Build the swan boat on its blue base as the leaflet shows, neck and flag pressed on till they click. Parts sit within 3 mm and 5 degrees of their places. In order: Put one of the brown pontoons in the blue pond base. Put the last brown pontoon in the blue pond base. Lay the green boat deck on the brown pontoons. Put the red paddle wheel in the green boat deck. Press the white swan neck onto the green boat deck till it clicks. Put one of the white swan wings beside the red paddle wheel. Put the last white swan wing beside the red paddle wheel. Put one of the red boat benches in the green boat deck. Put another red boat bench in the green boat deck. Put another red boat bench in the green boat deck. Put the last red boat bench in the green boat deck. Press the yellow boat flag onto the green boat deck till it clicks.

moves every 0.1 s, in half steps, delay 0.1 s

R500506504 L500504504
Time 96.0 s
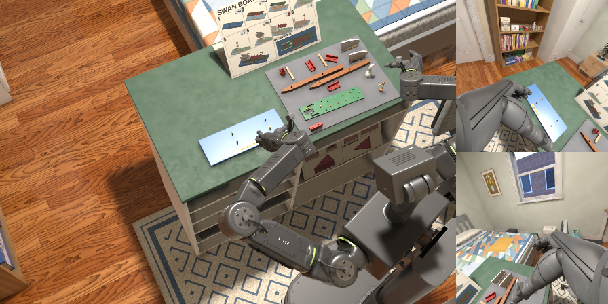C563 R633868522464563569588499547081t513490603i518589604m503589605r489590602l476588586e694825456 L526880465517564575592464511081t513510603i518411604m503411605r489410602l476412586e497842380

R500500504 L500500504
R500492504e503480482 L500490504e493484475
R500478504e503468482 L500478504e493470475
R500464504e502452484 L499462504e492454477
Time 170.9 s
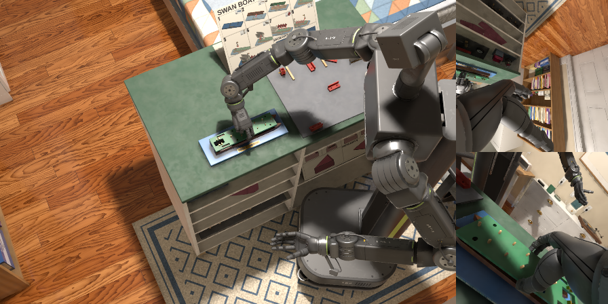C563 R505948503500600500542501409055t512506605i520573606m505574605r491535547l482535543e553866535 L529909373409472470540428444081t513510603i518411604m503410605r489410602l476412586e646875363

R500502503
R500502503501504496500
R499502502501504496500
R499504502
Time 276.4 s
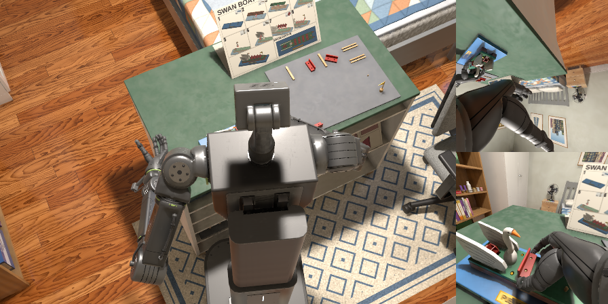C563 R500949501448582477458499591033t513508604i512570605m506538553r491536547l482535543e588891447 L420905471455472585452428450081t513510603i518411604m503410605r489410602l476412586e434874354

R528458511t500494500i500507500m500499503r500500501l500500501
R532442511t499493500i500507500m500499506r501497503l500499503
R524444509m500499507r500498505l501498504e540478511
R514456505m500500505r500499503l501499504e528482511
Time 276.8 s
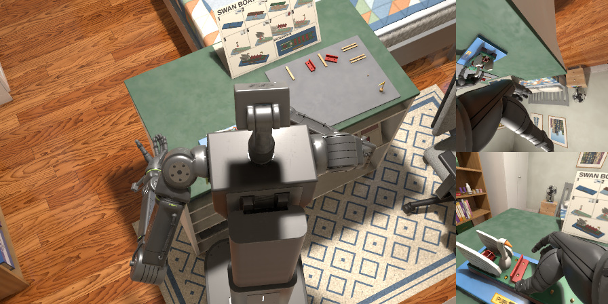C563 R504941503448582477458499591042t513502604i512577605m506536557r492534549l482534545e593889447 L420905471455472585452428450081t513510603i518411604m503410605r489410602l476412586e434874354

R506478500t500499500m500500504r500500502l500500503
R500494498r500500502l500500503
R500504498l500500501
Rr500500502l500500501
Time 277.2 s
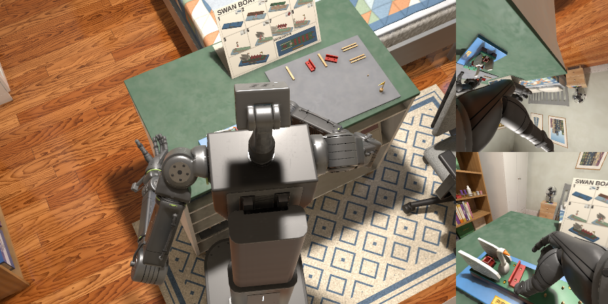C563 R505936503448582477458499591044t513500604i512578605m506536562r492534553l482533549e597887448 L420905471455472585452428450081t513510603i518411604m503410605r489410602l476412586e434874354

Rr500500502l500500501
hold
B500498503
B501491513
B502481527
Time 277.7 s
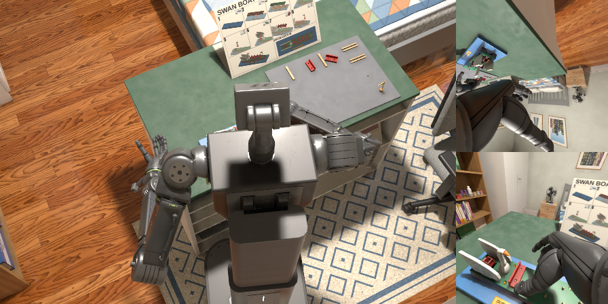C563 R505935503448582476457499590044t513500604i512578605m506536562r492533555l482533550e597887448 L420905471454472584452428450081t513510603i518411604m503410605r489410602l476412586e434874354

B503470541
B504461553
B505454563
B506449571
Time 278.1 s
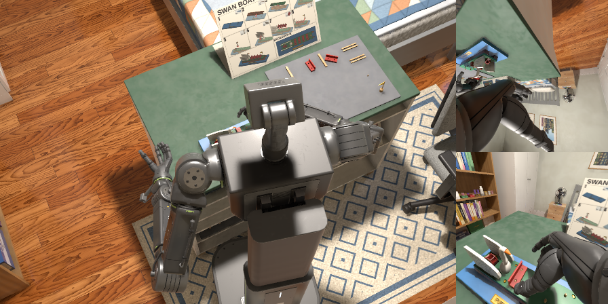C563 R504936504451582470446499584044t513500604i512578605m506536562r492534555l482533550e601887459 L424906461444472578459428444081t513510603i518411604m503410605r489410602l476412586e449875348

B507445576
B508444578
B508444577
B507447574
